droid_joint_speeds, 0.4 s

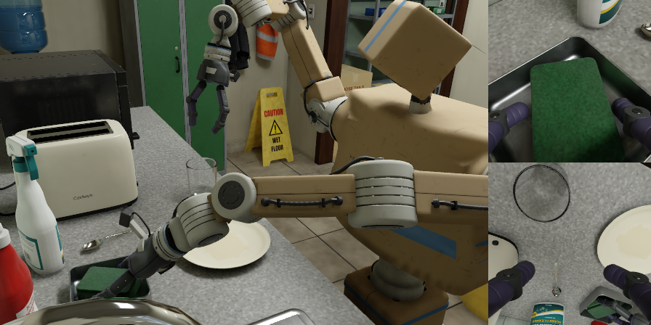R joints -5 147 37 107 -62 50 42, 378 -308 213, 27 11 -96, -36 93 0, 59, tips 0 -38 146, 0 38 147. L joints 106 -11 -123 42 -26 13 -145, 657 -64 31, 58 -49 -66, -65 -76 0, 72, tips 0 45 146, 0 -44 146. Torso joints 404. Camera 719 584 531, -41 -82 -40, -90 44 1

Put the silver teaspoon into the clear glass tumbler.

[0.00, 0.00, 0.00, 0.00, 0.00, 0.00, 0.00, 0.52, 0.000, 0.000, 0.000, 0.000, 0.000, 0.000, 0.00, 0.00, 0.00, 0.00, 0.00, 0.00, 0.00, 0.43, 0.000, -0.002, 0.000, 0.000, 0.003, 0.002, 0.000]
